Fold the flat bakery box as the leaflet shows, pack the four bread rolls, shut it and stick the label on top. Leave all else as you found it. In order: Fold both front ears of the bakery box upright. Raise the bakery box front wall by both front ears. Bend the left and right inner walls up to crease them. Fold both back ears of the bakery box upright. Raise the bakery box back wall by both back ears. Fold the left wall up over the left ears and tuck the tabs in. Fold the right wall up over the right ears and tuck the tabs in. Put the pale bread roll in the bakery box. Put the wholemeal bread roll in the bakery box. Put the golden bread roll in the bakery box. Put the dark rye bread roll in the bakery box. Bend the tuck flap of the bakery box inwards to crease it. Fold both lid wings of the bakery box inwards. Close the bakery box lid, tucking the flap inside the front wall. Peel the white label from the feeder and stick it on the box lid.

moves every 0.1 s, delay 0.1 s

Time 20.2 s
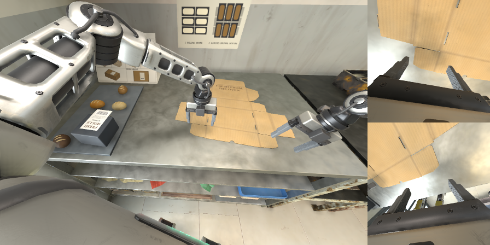C549 R597599316465594505586534463096e624541240 L521605346506600499598494479096e458516326 E519549

R494496520500492489500e490482528
R498494518500493489500e490481524
R501493516500494489500e490484521
R502492514501495490500e491486517
R502492511501496491500e493486512
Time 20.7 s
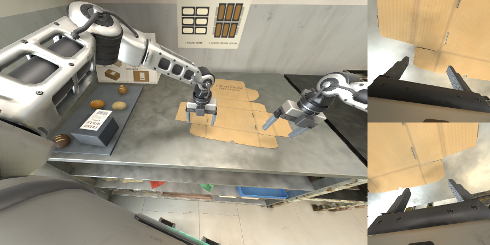C549 R595596326485599501596515475096e618532255 L521605346506600499598494479096e458516326 E519549

R503494508501497493500e494488511
R502496506500498495500
R501497504
hold
hold
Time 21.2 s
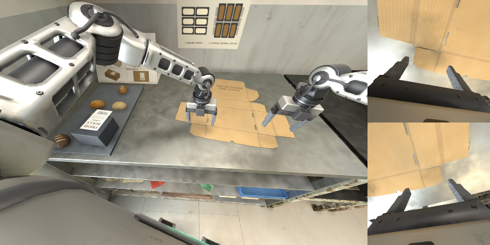C549 R596594330494600501598506479096e615527260 L521605346506600499598494479096e458516326 E519549

hold
R500519500 L500508500
R500538500 L500516500
R501546500 L500520500
R500542500 L499519500
R500530500501500499500 L499516500
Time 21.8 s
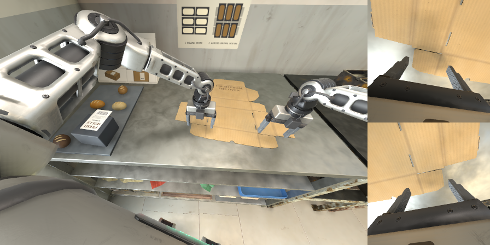C549 R596607330494600501598506479096e614533261 L521610346506600499598494479096e459519327 E519549

R500518500 L500513499
L501508499
R500502500
L500503500
hold
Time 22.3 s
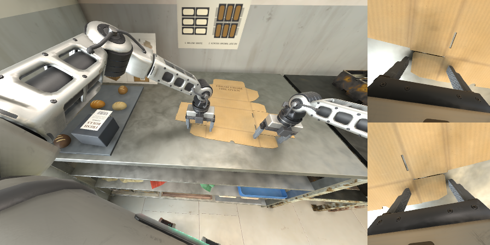C549 R596616330495600502598505479096e612537263 L521616346505600499598495479096e461522327 E519549

L501502500
R495501501 L506502499
R490501502 L511502498
R489500503 L512500497
R493498502 L509498498
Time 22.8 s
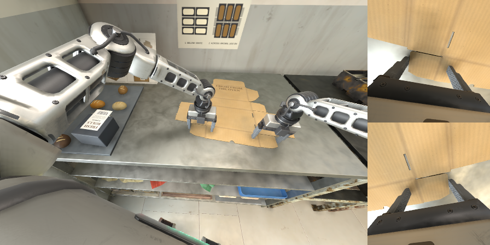C549 R594616330496600501598504479097e612537263 L523616346503600499598496480097e462523327 E519549

R493492502499499498500 L509493498500501501500
R492487502499499495500 L509487498501501504500
R489485502499499494500 L510484497502500506500
R487486502499500494500 L511486496502500506500
R486488503499500494500 L513488496501500506500
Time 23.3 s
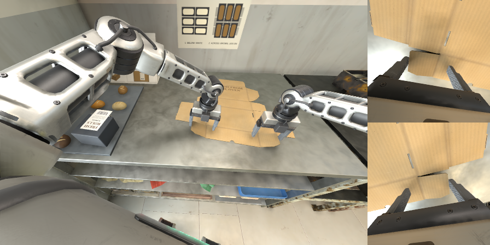C549 R594611331505600499598495479098e611534265 L524612346495600501598505479097e468520325 E519549

R486491503499499495500e491491511 L514489496501500505500
R488495502499499498500 L512494496500501502500
hold
L506502498499500498500
hold
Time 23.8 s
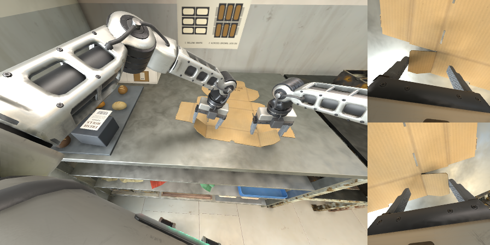C549 R591606331516599497596483479097e607530269 L527606345484599504596516479097e475518323 E519549

hold
R510501498502500510500 L490501502498501489500
R523502495504500518483 L477501506496501482483e446491513
R526512495504500520500 L475511506496500480500e444501511
R517523497504500518478 L484523503496500482480e456514506
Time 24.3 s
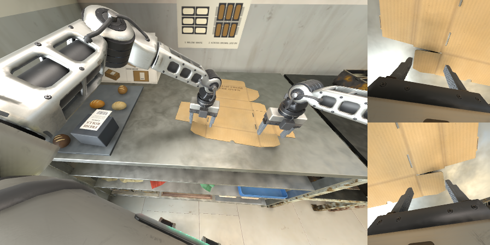C549 R595607330504600499598496479082e612531264 L522607346496600501598504479080e464517326 E519549

R506522499502500511500 L494522501497500489500
R497511501 L503511500
L505502499
L502501499
hold
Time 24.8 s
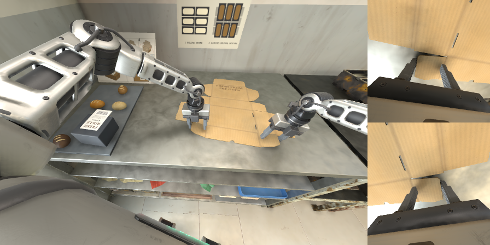C549 R598614329487599503597514479060e614537260 L519614347514599497597486479060e454522328 E519549

R500500501500500500492 L500500500500500500492
L500500500
R499501500
hold
hold
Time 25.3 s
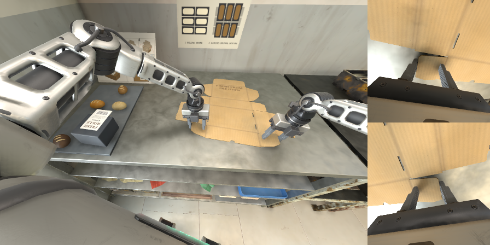C549 R599614329487599503597513479052e614537260 L518615347513599497597486479053e454522328 E519549

hold
R496498501 L503498499500500499497
R493488501501500504500 L505488499499500497500
R490478502502500507496 L509478498498500493496
R485475503502500508500 L514475497498500491500
R479477504502500508496 L520476495498500492497
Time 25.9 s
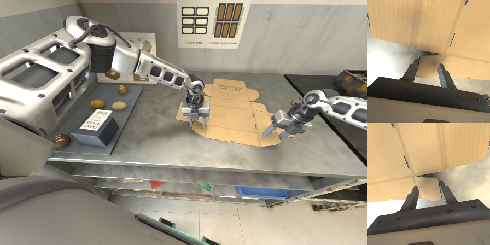C549 R598611330484599504596516479052e615536259 L519611347516599497596484479048e451520327 E519549

R470481506501500506500 L530480493499501495500
R462486508500500503497 L539485491500500497497
R461496508501500505500 L539496492499500495500
R466507507502500509500 L534507493498500491500
R473518506502500512500 L527518494497500489500e509520500
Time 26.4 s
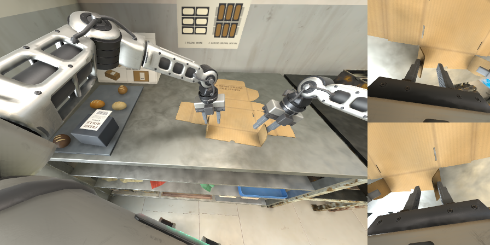C549 R581601333473596506594528480043e614534261 L536601343528596494594472479043e458519327 E519549

R481524505502500511500 L520524496498500489500
R489520502502500507500 L512521498499500493500
R496511501502500502500 L504511499500500497500
R506500499504502495500 L495500502506498502500
R514493498507503489500e512485488 L487493504511497507500
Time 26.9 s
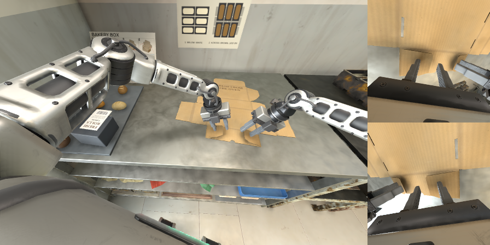C549 R572610335459591510589542481042e611542262 L545610341541591491589458480042e461528327 E519549

R518489498509504487500e514479486 L484489505514496508500
R517489498510504487500e512482487 L483489505514496508500e503468496
R516490497510504487500 L483490504514496508500e501479497
R515492497510503488494 L484492504514496508494e502485497
R513496498511502488500 L487496503515497507500e503492498
